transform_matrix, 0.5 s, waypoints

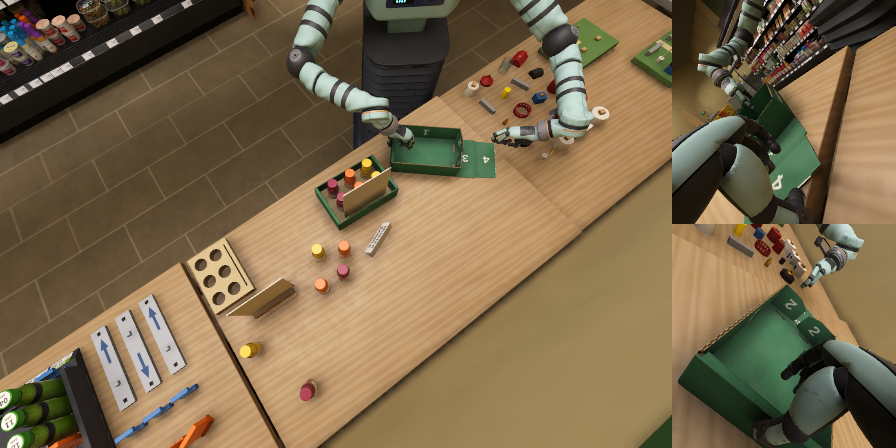R 520 -49 55, -1 -1 -100, 19 98 -1, 35, tips 13 6 104, 13 72 105, 5 37 62. L 512 296 34, -3 -25 -97, 12 96 -25, 28, tips 13 -11 90, 13 -68 91, 5 -36 63. Base. Camera 1104 -210 956, -32 -6 -95, 0 100 -6
right matrix: -0.982 0.191 -0.007 0.520 0.191 0.982 -0.013 -0.049 0.005 -0.014 -1.000 0.055; gripper: 0.035; thumb: 0.013 0.006 0.104; index: 0.013 0.072 0.105; middle: 0.005 0.037 0.062
left matrix: -0.993 0.117 -0.031 0.512 0.121 0.960 -0.251 0.296 0.001 -0.253 -0.967 0.034; gripper: 0.028; thumb: 0.013 -0.011 0.090; index: 0.013 -0.068 0.091; middle: 0.005 -0.036 0.063
base: 0.000 0.000 0.000

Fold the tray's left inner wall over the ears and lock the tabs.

right matrix: -0.982 0.191 -0.007 0.522 0.191 0.981 -0.014 -0.034 0.004 -0.015 -1.000 0.057; thumb: 0.013 0.007 0.104; index: 0.012 0.072 0.105
left matrix: -0.993 0.113 -0.035 0.511 0.118 0.959 -0.256 0.296 0.004 -0.259 -0.966 0.032; gripper: 0.029
